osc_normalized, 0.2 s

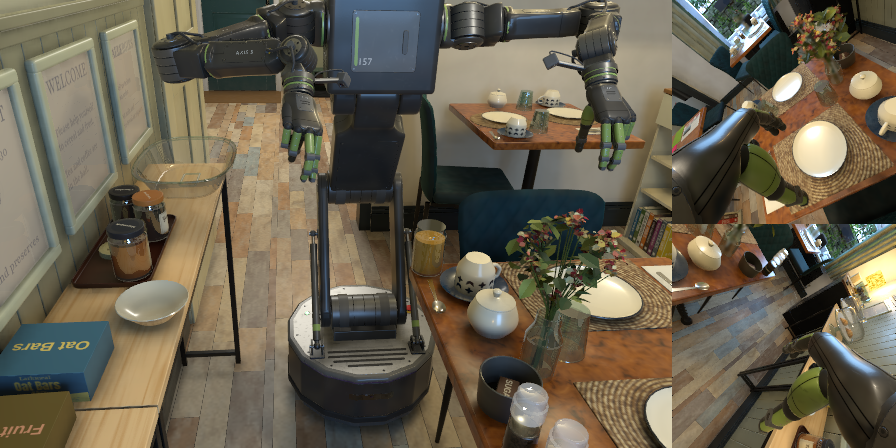R 443 -219 1004, 6 -22 -97, 96 26 0, 96, tips 15 -9 124, 23 102 125, 6 102 125, -10 41 66, -21 39 60. L 469 373 1030, 1 0 -100, -100 0 -1, 90, tips 15 6 124, 24 -99 125, 7 -100 126, -10 -40 66, -22 -39 59. Camera 1405 -245 1365, -89 9 -45, 9 100 2

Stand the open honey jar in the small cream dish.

[-0.009, 0.292, -0.056, -0.006, -0.006, 0.047, -0.99, 0.000, 0.000, 0.000, 0.000, 0.000, 0.000, 0.000, 0.000, 0.000, 0.000, 0.000, 0.000, 0.000, 0.000, 0.000, 0.000, 0.002, -0.001, 0.000, 0.000, 0.000, -0.88, 0.000, 0.000, 0.000, 0.000, 0.000, 0.000, 0.000, 0.000, 0.000, 0.000, 0.000, 0.000, 0.000, 0.000, 0.000]
